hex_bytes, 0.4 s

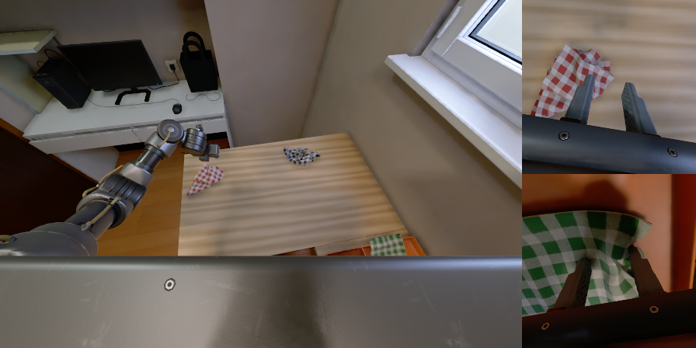R 592 826 -63, 0 100 2, 19 2 -98, 45. L -230 651 505, 2 91 40, 100 1 -6, 33. Base. Head 0 58. Camera 844, 0 85 53, 100 0 0

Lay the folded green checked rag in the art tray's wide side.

8088577FE7FD8077FF746800800800800800800B30800800800800800
